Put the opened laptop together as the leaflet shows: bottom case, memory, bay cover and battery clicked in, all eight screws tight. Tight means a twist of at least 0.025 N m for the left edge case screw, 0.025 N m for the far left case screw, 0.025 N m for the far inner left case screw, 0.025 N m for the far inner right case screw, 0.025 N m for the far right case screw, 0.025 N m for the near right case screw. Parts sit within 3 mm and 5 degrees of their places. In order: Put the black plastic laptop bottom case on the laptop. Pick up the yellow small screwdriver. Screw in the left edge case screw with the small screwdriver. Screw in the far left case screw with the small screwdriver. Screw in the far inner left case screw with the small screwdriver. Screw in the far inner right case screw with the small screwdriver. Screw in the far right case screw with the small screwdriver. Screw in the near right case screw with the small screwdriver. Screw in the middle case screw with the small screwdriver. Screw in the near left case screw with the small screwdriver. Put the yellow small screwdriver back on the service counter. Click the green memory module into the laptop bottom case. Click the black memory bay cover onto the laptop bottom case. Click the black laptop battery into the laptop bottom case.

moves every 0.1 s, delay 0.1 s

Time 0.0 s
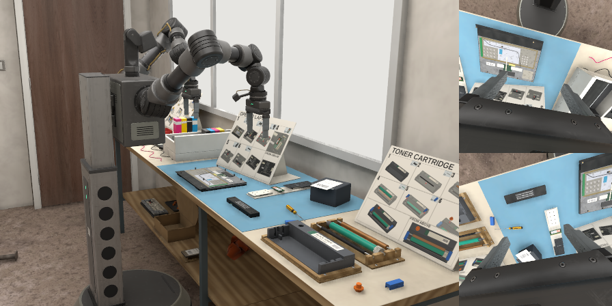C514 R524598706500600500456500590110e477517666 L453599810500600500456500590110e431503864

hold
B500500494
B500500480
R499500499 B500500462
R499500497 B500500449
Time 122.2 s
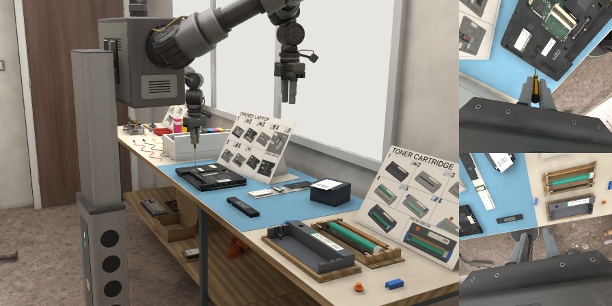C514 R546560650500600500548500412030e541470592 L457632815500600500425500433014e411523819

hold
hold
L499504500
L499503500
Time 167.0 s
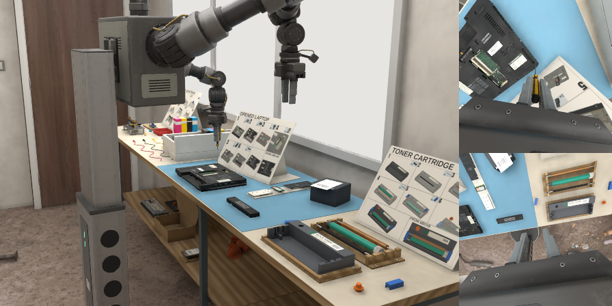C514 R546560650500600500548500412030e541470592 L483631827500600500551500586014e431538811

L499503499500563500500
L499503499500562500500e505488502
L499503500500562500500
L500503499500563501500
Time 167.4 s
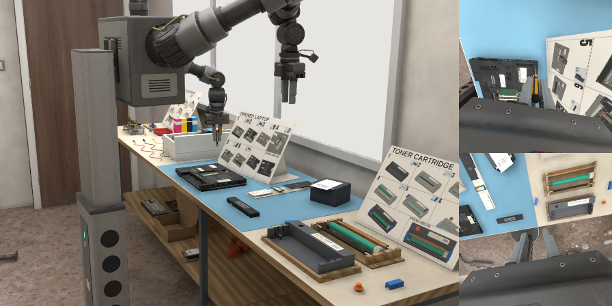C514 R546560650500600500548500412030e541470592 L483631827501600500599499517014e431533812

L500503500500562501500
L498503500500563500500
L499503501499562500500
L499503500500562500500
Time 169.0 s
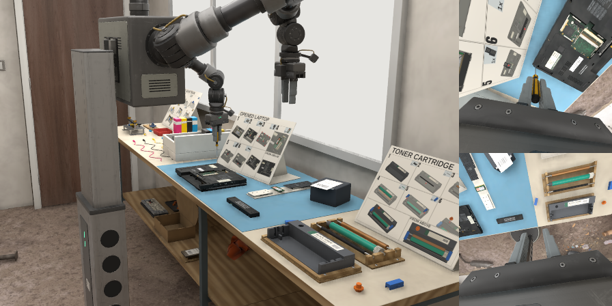C514 R546560650500600500548500412030e541470592 L483631827500600501425501434014e436524811

L499498501499477500500
L500498499500455500500
L499499498500443500500
L500499499500440500500
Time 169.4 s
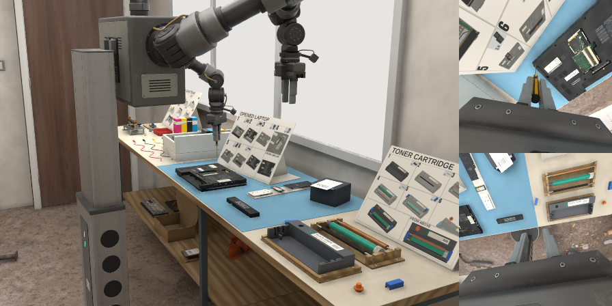C514 R546560650500600500548500412030e541470592 L482631827500600500458500409014e434525812

L500500499500439500500
L500500499500440500500
L500501499500440500500
L500500499500439500500
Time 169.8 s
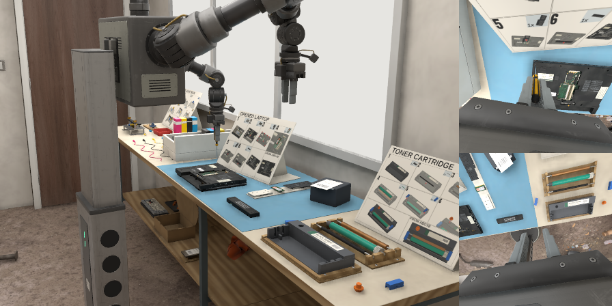C514 R546560650500600500548500412030e541470592 L482631827500600500540500409014e432530812

L501500500500439500500
L501500500500438500500
L501500500499438500500
L501500500500439500500
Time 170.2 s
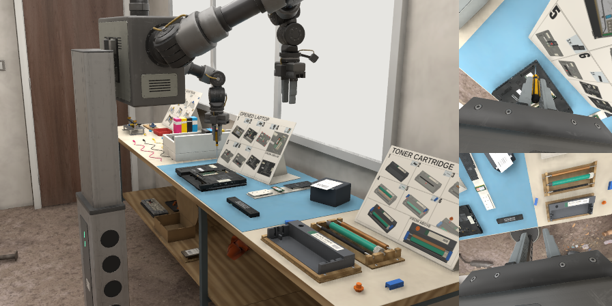C514 R546560650500600500548500412030e541470592 L483631827500600500596500471014e430535812

L500500500500440500500
L500500500500440500500
L501499500500439500500
L501500500500439500500
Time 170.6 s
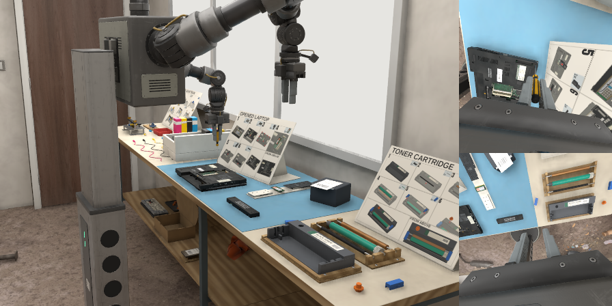C514 R546560650500600500548500412030e541470592 L483631827500600500585500553014e429539811

L500500500500439500500e499506498
L500500501500439500500e499502499
L500500500500439500500
L499501500500439500500e500499500
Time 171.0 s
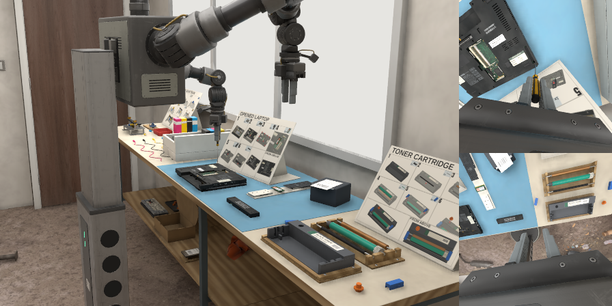C514 R546560650500600500548500412030e541470592 L483631827500600500515500599014e429541810

L499501501500439500500
L499500501500443499500e499497502
L500502500500463500500
L500503500500488500500
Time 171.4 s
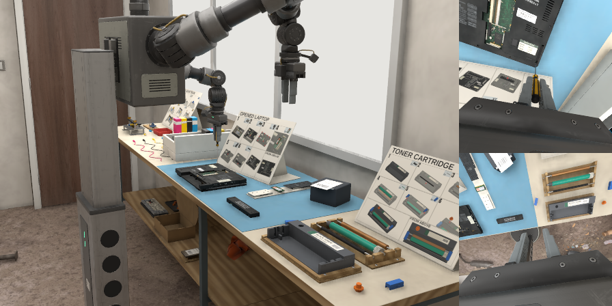C514 R546560650500600500548500412030e541470592 L483631828500600500439500580014e429542810

L500503500500521500500
L500503500500546500500
L500503500500559500500
L500503500500561500500
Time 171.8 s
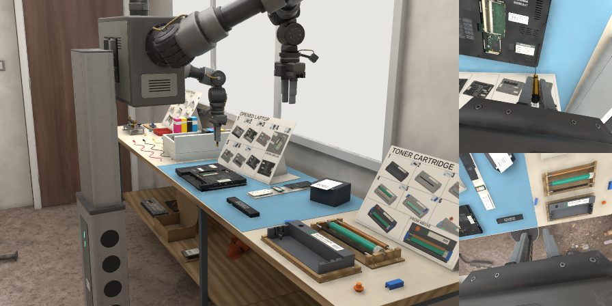C514 R546560650500600500548500412030e541470592 L483631827500600500470500595014e430540810

L500503499500562500500
L500503499500562500500e503489502
L499503499500562500500
L499503499500562500500
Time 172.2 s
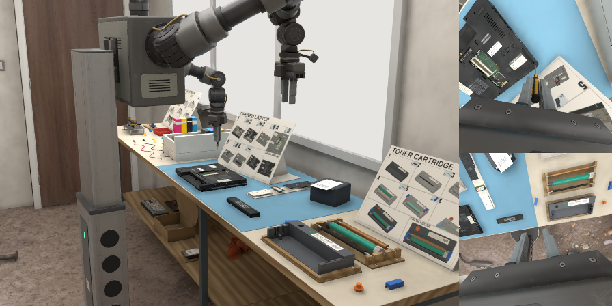C514 R546560650500600500548500412030e541470592 L483631827500600500552500585014e431537811

L499503499500562500500
L500503499500563501500
L500503499500562501500
L499503499500563500500
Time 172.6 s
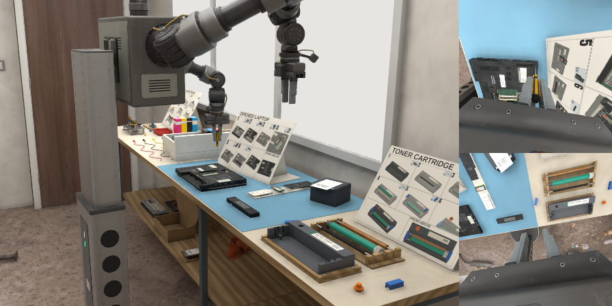C514 R546560650500600500548500412030e541470592 L483631827500600500599500517014e432533812

L498503499500563500500
L498503499500562500500
L499503500500563501500
L500503501499562501500
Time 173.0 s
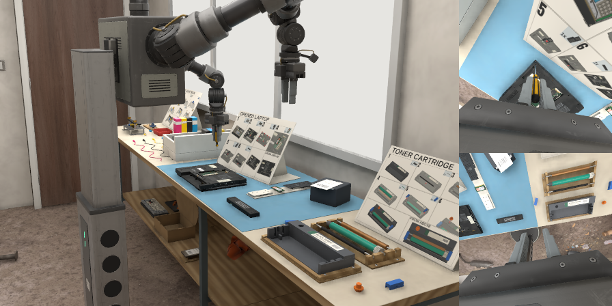C514 R546560650500600500548500412030e541470592 L483631827501600501577500437014e433529812

L499503500500563501500
L499503500500563500500
L499503501500563500500e503495499
L500503500500562501500e502500498
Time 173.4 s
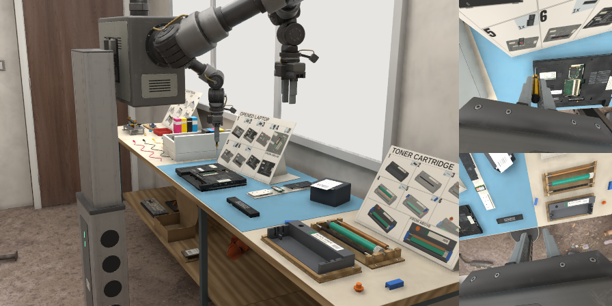C514 R546560650500600500548500412030e541470592 L482631827500600500502500400014e435525812

L499503501500562500500e501502500
L499503501500558500500e501501500
L499503500500538500500
hold
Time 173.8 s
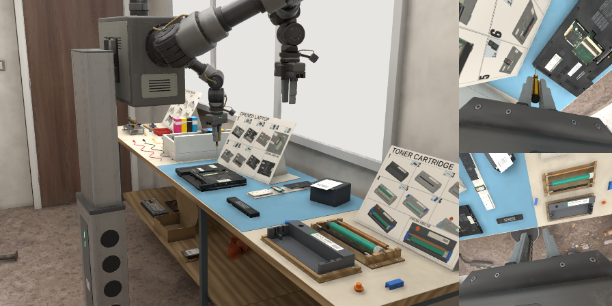C514 R546560650500600500548500412030e541470592 L482631828501600500430500429014e436524811

L500503500500504501500
hold
hold
hold
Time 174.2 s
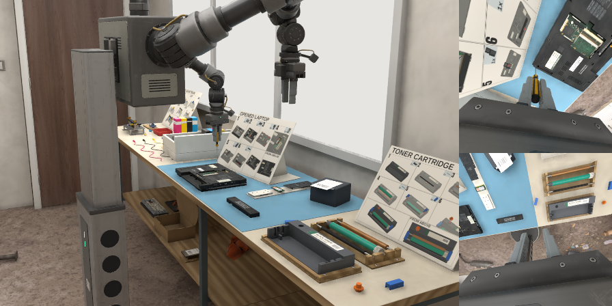C514 R546560650500600500548500412030e541470592 L483631828500600500425500434014e436524811

hold
hold
L499500500
L499498500500497500500
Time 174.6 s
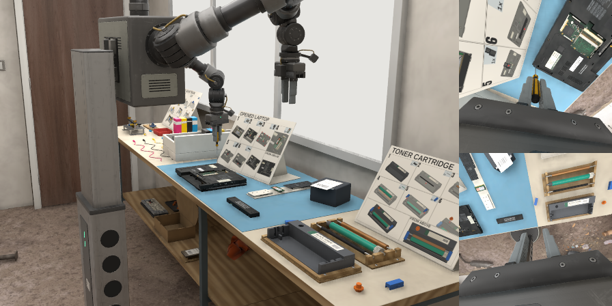C514 R546560650500600500548500412030e541470592 L483631828500600500425500434014e436524811

L499498500500477500500
L500498499500455500500
L499499498500442500500
L499500499500440500500
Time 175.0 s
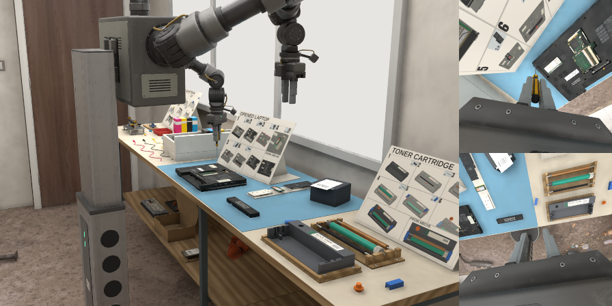C514 R546560650500600500548500412030e541470592 L482631827500600500458500409014e435525812

L500500499500439500500
L501500500500438500500
L500500500500438500500
L500500500500440500500
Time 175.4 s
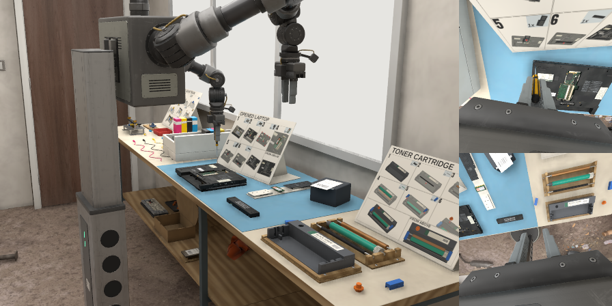C514 R546560650500600500548500412030e541470592 L483631827500600500541500409014e432530812

L500500499500440500500
L501500499500440500500
L501500500500438500500
L501500500500439500500
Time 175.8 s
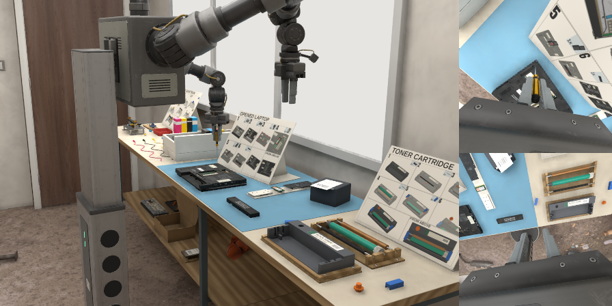C514 R546560650500600500548500412030e541470592 L483631827500600500596500471014e431535812

L500500500500440500500
L500500500500440500500e499505499
L501500500500440500500
L501500500500440500500
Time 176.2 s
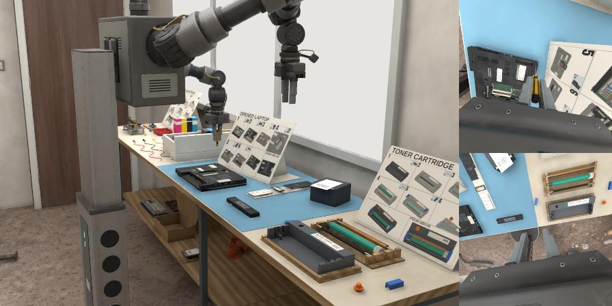C514 R546560650500600500548500412030e541470592 L483631827500600500584500554014e430538811

L500500500500439500500
L500500501500439500500
L499501500500439500500e499503499
L499501500500440500500
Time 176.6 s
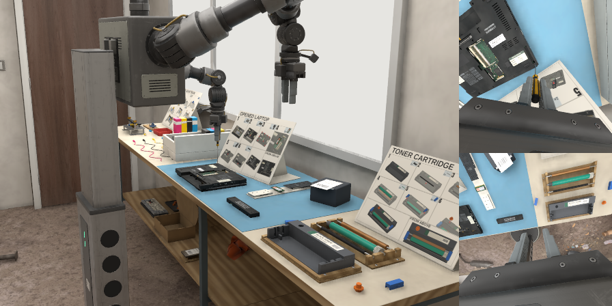C514 R546560650500600500548500412030e541470592 L483631827500600500515500599014e430542810

L500500501500439500500e499499500
L500500500500443500500
L500501501500462500500e500497500
L499504500500488500500
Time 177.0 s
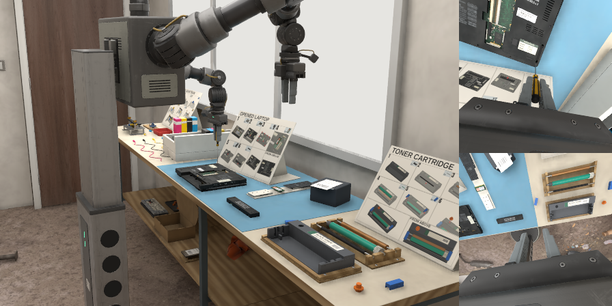C514 R546560650500600500548500412030e541470592 L483631828500600500439500580014e430542810

L500503500500521500500
L500503500500546500500
L500503499500558500500
L500503499500562500500e502489503
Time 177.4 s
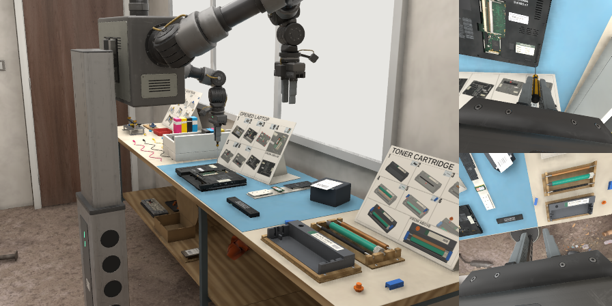C514 R546560650500600500548500412030e541470592 L483631827500600500470500595014e430540810

L500503499500562500500
L499503499500563500500
L499503499500562500500
L500503499500563501500
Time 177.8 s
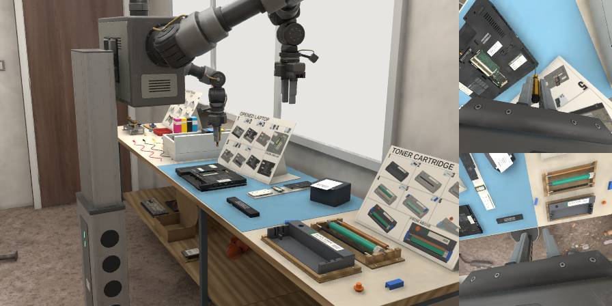C514 R546560650500600500548500412030e541470592 L483631827500600501552499586014e431536811

L500503499500563501500
L499503499500562500500
L499503499500562500500e504489501
L498503499500562500500
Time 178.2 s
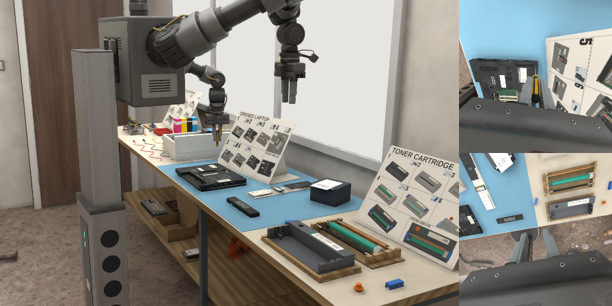C514 R546560650500600500548500412030e541470592 L483631827500600501599499516014e432532812

L499503499500562501500
L500503501499561501500
L499503500500562501500
L499503500500562500500
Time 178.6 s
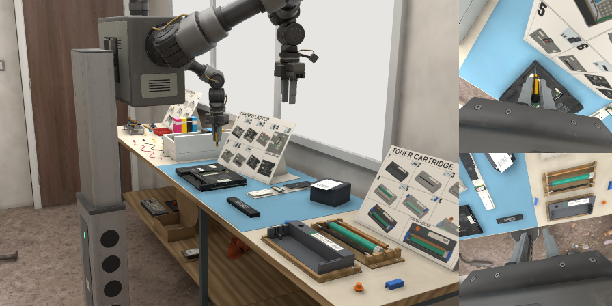C514 R546560650500600500548500412030e541470592 L483631827500600500577500437014e434528812

L499503500500563500500
L500503500500563501500e506497498
L500503500500562501500e501500498
L499503501500562500500
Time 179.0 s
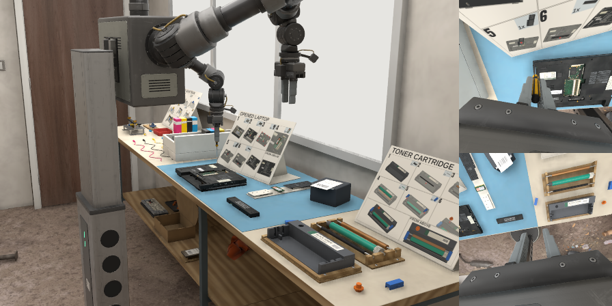C514 R546560650500600500548500412030e541470592 L483631827500600501502501400014e436524811

L499503501499562500500e500502500
L499503500500558500500
L499503500500539500500
hold
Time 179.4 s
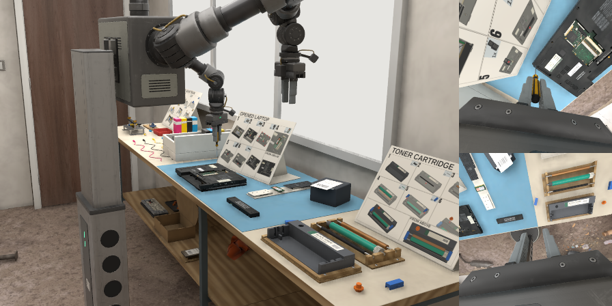C514 R546560650500600500548500412030e541470592 L482631827501600500430501429014e436524811

L500503500500504501500
hold
hold
L500500500
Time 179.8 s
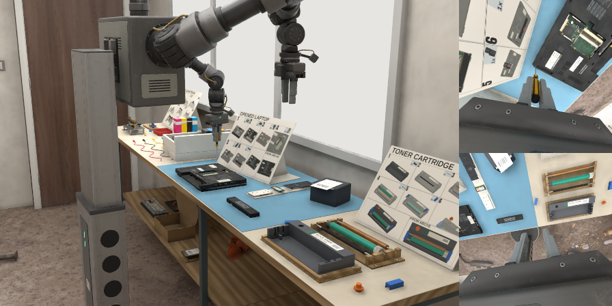C514 R546560650500600500548500412030e541470592 L483631828500600500425500434014e436523811

L499498500500497500500
L499498500500477500500
L500498499500455500500
L500499499500442500500
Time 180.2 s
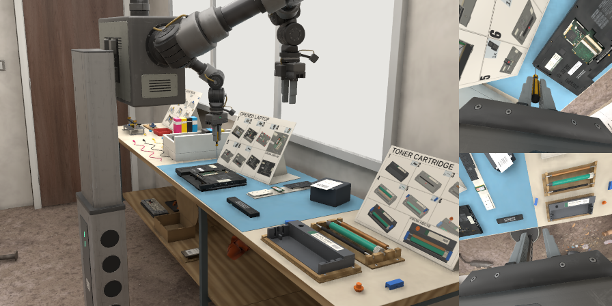C514 R546560650500600500548500412030e541470592 L482631828500600500440500420014e436523811

L500500499500439500500
L500500499500439500500
L500500499500440500500
L500500500500439500500
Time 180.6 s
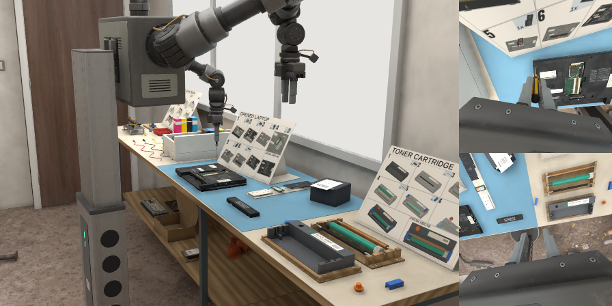C514 R546560650500600500548500412030e541470592 L483631827500600500520500402014e433528812

L501500500500439500500
L501500499500439500500
L500500499500439500500
L500500500500438500500
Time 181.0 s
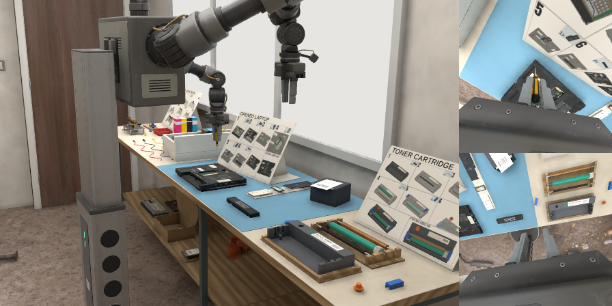C514 R546560650500600500548500412030e541470592 L483631827500600500587500451014e431533812

L500500500500439500500
L501500500500439500500
L501500500500440500500
L501500500500440500500e499506498
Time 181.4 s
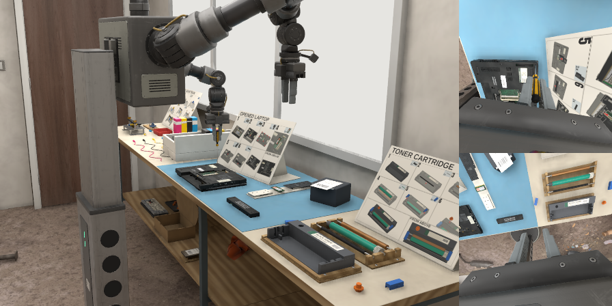C514 R546560650500600500548500412030e541470592 L483631827500600500594500535014e430537811

L500500500500440500500
L500499501500439500500
L500500500500438500500
L500501500500439500500e500503499
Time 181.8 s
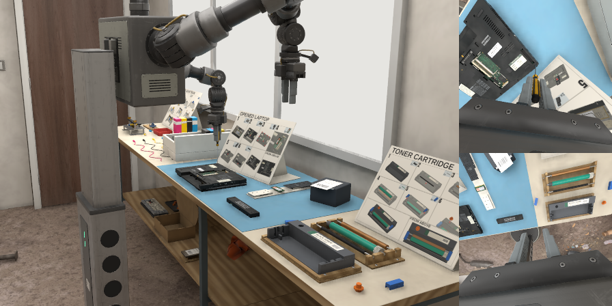C514 R546560650500600500548500412030e541470592 L483631827500600500536500593014e429541810

L500501500500439500500
L500500501500439500500e500499500
L499501500500443500500
L500502501500463500500
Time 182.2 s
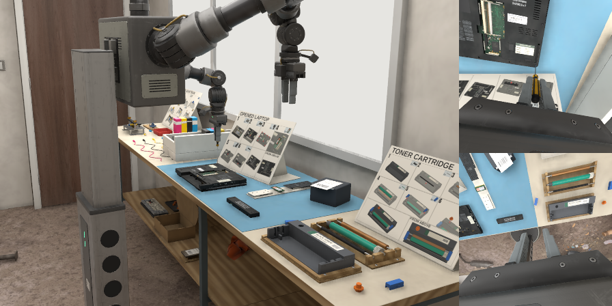C514 R546560650500600500548500412030e541470592 L483631828500600500453500588014e430542810

L499503500500489500500
L500503500500521500500
L500503500500546500500
L500503499500558500500
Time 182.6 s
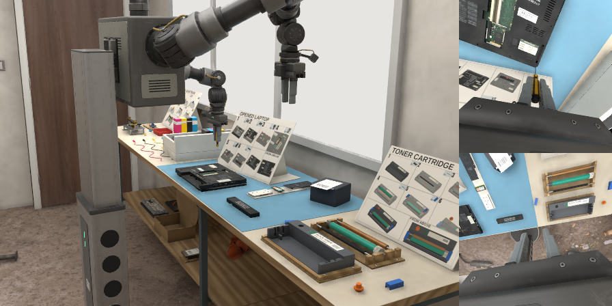C514 R546560650500600500548500412030e541470592 L483631827500600500451500587014e430542810

L500503499500562500500e501491502
L500503499500562500500
L499503499500563500500
L499503499500562500500
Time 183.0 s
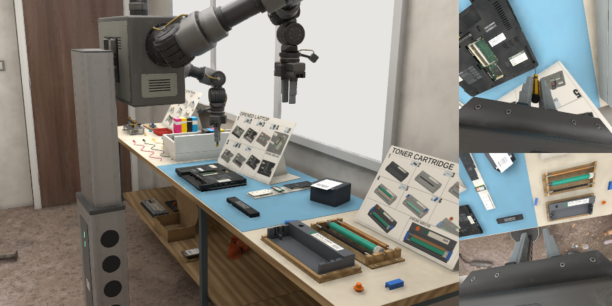C514 R546560650500600500548500412030e541470592 L483632827500600501532499595014e430539811

L500503499500563501500
L500503499500563501500e507488501
L500503499500562501500
L499503500499563500500
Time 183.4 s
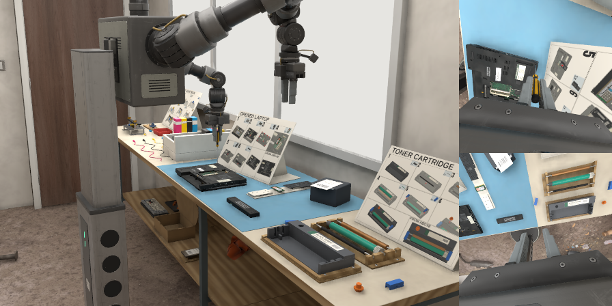C514 R546560650500600500548500412030e541470592 L483632827500600501593500537014e431535811

L498503499500562500500
L498503499500563500500
L498503500500563500500
L499503501499563501500
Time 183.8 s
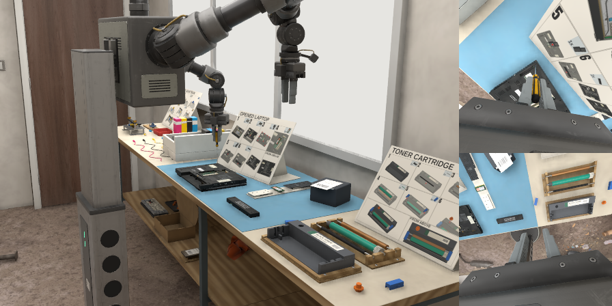C514 R546560650500600500548500412030e541470592 L483632827501600501589500455014e432530812

L499503500500563501500
L500503500500562501500
L499503500500562500500
L499503501500563500500
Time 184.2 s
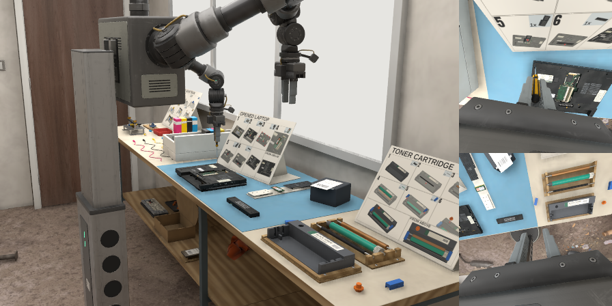C514 R546560650500600500548500412030e541470592 L483632827500600500524500403014e434527812

L499503501500563500500e504496499
L500503501500563501500e502502498
L500503501500559501500
L499503500500539500500
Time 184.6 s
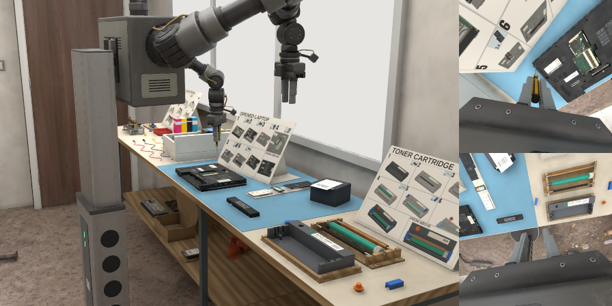C514 R546560650500600500548500412030e541470592 L483632828500600500443500418014e436524811

L499503500500518500500
hold
hold
hold
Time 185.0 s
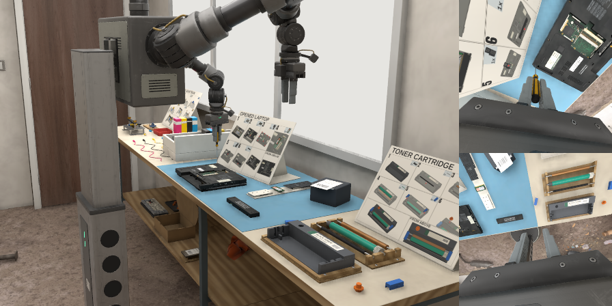C514 R546560650500600500548500412030e541470592 L483632828500600500425500434014e436523811

L499500500
L499498500500497500500
L499498500500477500500
L499498499500455500500
L499499499500442500500
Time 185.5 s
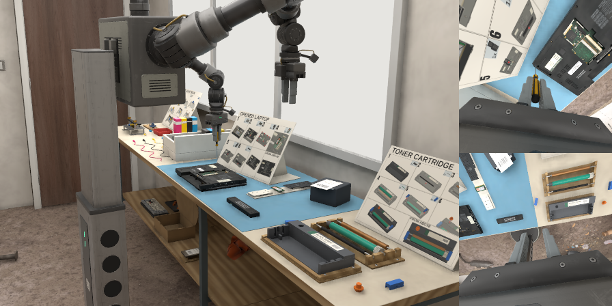C514 R546560650500600500548500412030e541470592 L482631828500600500440500420014e435524812

L500500499500439500500
L501500499500439500500
L501500499500439500500
L500500499500440500500
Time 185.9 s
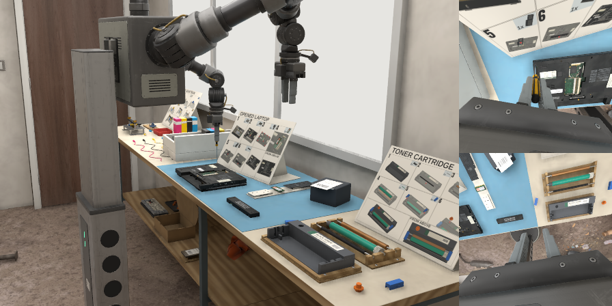C514 R546560650500600500548500412030e541470592 L482631827500600500521500402014e433528812

L500500499500439500500
L501500500500439500500
L501500499500440500500
L501500499500440500500
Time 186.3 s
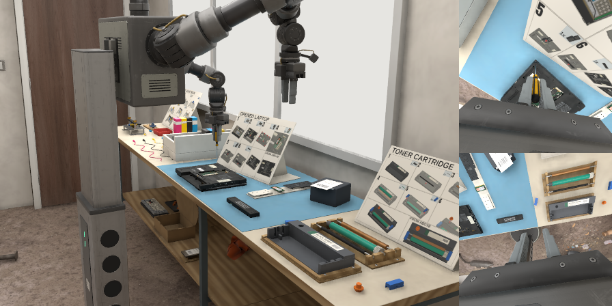C514 R546560650500600500548500412030e541470592 L483631827500600500587500451014e431533812

L500500500500439500500
L500500500500439500500
L501500500500438500500
L501500500500438500500
